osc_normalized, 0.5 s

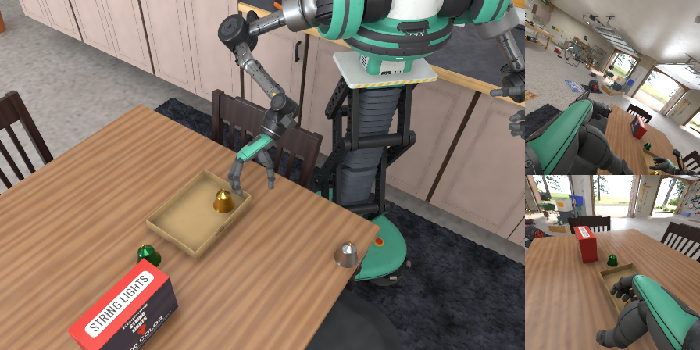R 340 -476 1039, 53 3 -85, 5 -100 0, 68, tips 15 5 124, 21 88 125, 4 88 126, -12 88 122, -28 91 109. L 450 36 1322, -21 -92 -33, -96 26 -13, 96, tips 15 12 123, 21 -106 124, 4 -106 125, -13 -107 122, -28 -104 102. Camera 1047 -583 1836, -68 12 -72, 17 99 1

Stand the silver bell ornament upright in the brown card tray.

[0.329, 0.440, 0.036, 0.004, -0.004, 0.533, -0.42, 0.000, 0.000, 0.000, 0.000, 0.000, 0.000, 0.000, 0.000, 0.000, 0.000, 0.000, 0.000, 0.000, 0.000, 0.000, 0.000, 0.000, 0.000, 0.000, 0.000, 0.000, -1.00, 0.000, 0.000, 0.000, 0.000, 0.000, 0.000, 0.000, 0.000, 0.000, 0.000, 0.000, 0.000, 0.000, 0.000, 0.000]
